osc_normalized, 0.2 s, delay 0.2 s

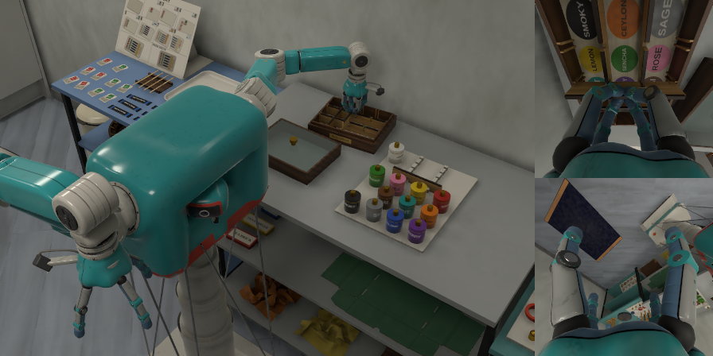R 309 -459 1306, 0 0 -100, 0 100 0, 126, tips 0 -73 123, 72 0 123, 0 72 123, -72 0 123. L 38 769 882, -4 2 -100, 77 -64 -4, 3, tips 0 8 122, 9 0 122, 0 -9 123, -9 0 122. Base. Camera 916 -810 2109, -48 59 -65, 80 60 -3

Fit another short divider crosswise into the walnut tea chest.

[0.000, 0.000, 0.000, 0.000, 0.000, 0.000, -1.00, 0.000, 0.000, 0.000, 0.000, 0.000, 0.000, 0.000, 0.000, 0.000, 0.000, 0.000, 0.000, 0.001, 0.000, -0.031, 0.000, 0.000, 0.000, 1.00, 0.000, 0.008, 0.009, 0.000, 0.000, 0.000, 0.000, 0.000, 0.000, 0.000, 0.000, 0.000, 0.000, 0.000, 0.000]
